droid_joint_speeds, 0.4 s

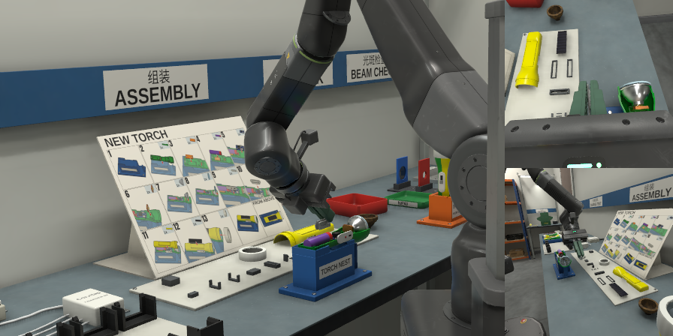R joints -42 49 85 116 -55 120, 537 241 902, 62 -44 -65, -57 -82 1, 4. Torso joints 478. Base. Camera -919 222 1240, 98 11 -16, 10 -99 -4

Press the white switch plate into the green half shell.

[-0.21, -0.24, 0.35, 0.07, -0.10, 0.17, 1.00, 0.000, 0.000, 0.000, 0.000]
